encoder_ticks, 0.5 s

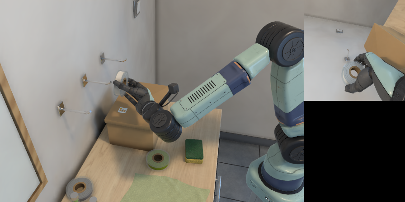R joints 37 22 21 102 76 -78 68, 469 -388 1152, 50 -81 31, -65 -59 -49, 83, tips 15 -1 124, 21 96 125, 4 96 125, -12 93 122, -27 91 109. Camera 763 318 1658, -39 -69 -61, -86 50 -1
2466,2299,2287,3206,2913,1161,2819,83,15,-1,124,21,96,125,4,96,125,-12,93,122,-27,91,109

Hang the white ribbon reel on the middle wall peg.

2472,2351,2276,3128,2901,1196,2783,68,16,19,125,21,85,126,4,91,125,-12,93,122,-27,92,108
